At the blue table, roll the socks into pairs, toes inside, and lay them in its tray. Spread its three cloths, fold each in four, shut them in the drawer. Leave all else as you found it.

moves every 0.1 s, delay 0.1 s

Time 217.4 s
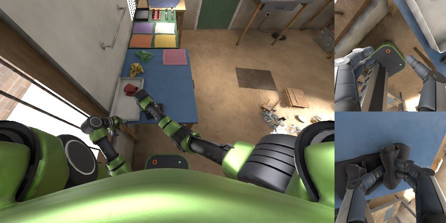C564 R476696350551582527572443538019t500482646i512518647m488517647e521642279 L421685304500600500570500572065t500542646i512459647m488459647e458654225 E500563

R493500495493500515500t500492500i500508500m500508500
R497499497492500515500t500497500i500503500m500503500
R501497499492500516500t500495500i500505500m500505500
R503495500492500516500
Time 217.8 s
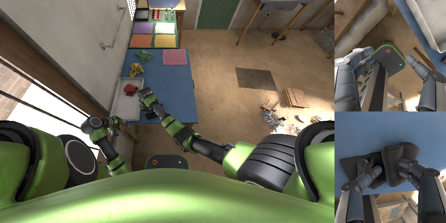C564 R473697348536591519581459543035t500473646i512525647m488526647e524643280 L421685304500600500570500572065t500542646i512459647m488459647e458654225 E500563

R503493500492500516500i500503500
R503492501492500516500t500498500i500503500m500502500
R503490501492500516500i500502500
R504489501492500516500t500498500i500502500m500502500
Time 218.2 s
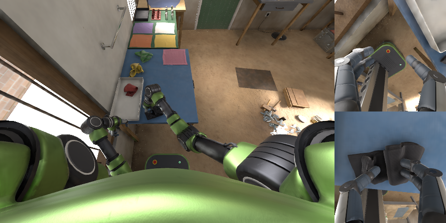C564 R473695348518598510587480546041t500470646i512529647m488529647e529645281 L421685304500600500570500572065t500542646i512459647m488459647e458654225 E500563

R504487500492500515500
R505485501492500515500t500498500
R505484501493500514500t500499500i500501500m500501500
R505484501493500513500t500499500i500501500m500501500
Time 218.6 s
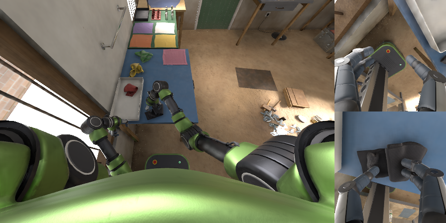C564 R474691348499600500588501547045t500468646i512530647m488530647e533645282 L421685304500600500570500572065t500542646i512459647m488459647e458654225 E500563

R504484501494500511500
R504485502495500510500i500501500m500501500
R503489501496500507500
hold
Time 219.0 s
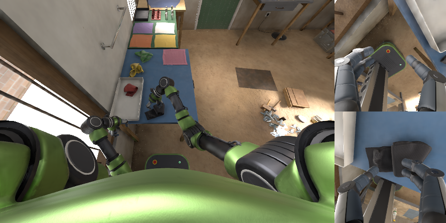C564 R475685349485599492587517546046t500468646i512531647m488531647e536645284 L421685304500600500570500572065t500542646i512459647m488459647e458654225 E500563

hold
hold
hold
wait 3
R506499500500502501500t500499500i500501500m500501500
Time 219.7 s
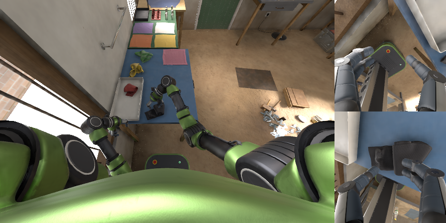C564 R475684349482598490587521546047t500468646i512532647m488532647e536645285 L421685304500600500570500572065t500542646i512459647m488459647e458654225 E500563

R511500501500504502500t500498500i500502500m500502500
R515501502500506503500
R516501502499506503500t500498500i500502500m500502500
R517502502499507504500
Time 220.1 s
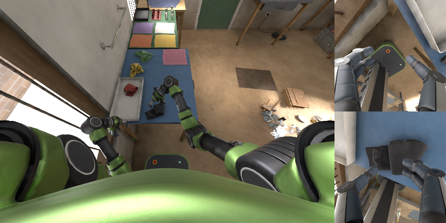C564 R479684350479597491588523541050t500466645i512533647m488533647e538646283 L421685304500600500570500572065t500542646i512459647m488459647e458654225 E500563

R518503502499508504500t500498500i500502500m500502500
R517505502499509504500
R516506502499509504500t500498500i500502500m500502500
R514508502498509504500
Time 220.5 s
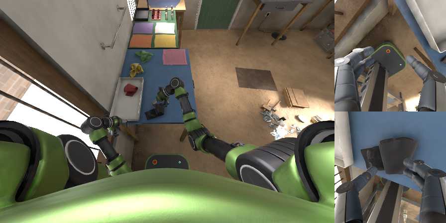C564 R484686351473596492590528532053t500464645i512535647m488535647e542648281 L421685304500600500570500572065t500542646i512459647m488459647e458654225 E500563

R512508502498509504500t500498500i500502500m500502500
R509509501499509504500
R507510501499509504500
R504511499499507504500t500499500
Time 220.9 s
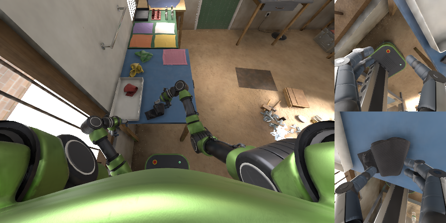C564 R488689352468594493592533522057t500463645i512536647m488536647e545650277 L421685304500600500570500572065t500542646i512459647m488459647e458654225 E500563

R503513499
R501515499500502501500
R500516499
R500517499
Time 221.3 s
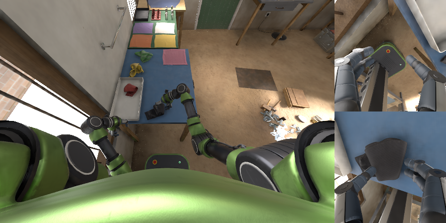C563 R488692355465593494592536516057t500462645i512536647m488536647e546649278 L421683307500600500570500571065t500542646i512459647m488459647e456653227 E500563

R500516499
hold
hold
R501501499i500501500m500501500
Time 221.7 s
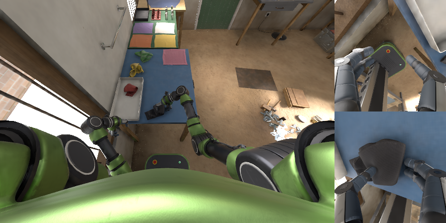C564 R488698352465593494592535516057t500462645i512536647m488536646e547651275 L421685304500600500570500572065t500542646i512459647m488459647e458654225 E500563

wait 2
R500501499t500502500i500499500m500499500
R499502499500500501500t500505500i500497500m500497500
Rt500506499i500496500m500496500
R499502499
R499502499500500501500t500505499i500495500m500495500
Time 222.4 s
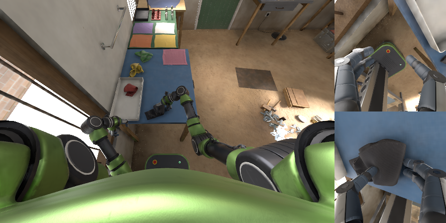C563 R490697357465593494592536516051t500465645i512533646m488533646e547649279 L422683309500600500570500571065t500542646i512459647m488459647e458652230 E500563

R499502499t500505500
R499502499i500496500m500496500
R499502498500500501500t500504500i500496500m500496500
R499502498500500502500t500504500i500496500
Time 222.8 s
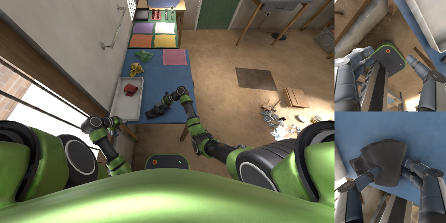C563 R487698355464593494592536516041t500470645i512529646m488528646e546649277 L421683307500600500570500571065t500542646i512459647m488459647e456653228 E500563

R499502498t500504500m500497500
R499502499t500504500i500497500m500497500
R499502499499500501500t500504499i500497500m500497500
Rt500504499i500497500m500497500
